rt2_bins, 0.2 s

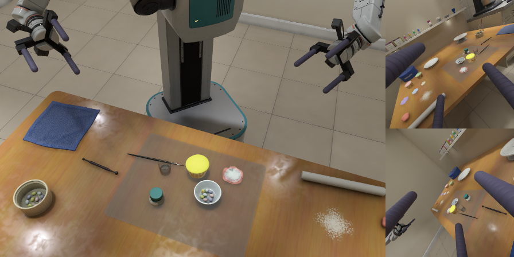R 334 -572 287, 98 16 -6, 16 -99 -1, 116. L 612 86 237, 28 -96 -7, -94 -26 -24, 116. Camera 1114 -543 815, -59 28 -76, 42 91 1

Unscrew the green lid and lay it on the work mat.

0 132 127 127 127 125 126 0 128 128 128 128 128 128 0
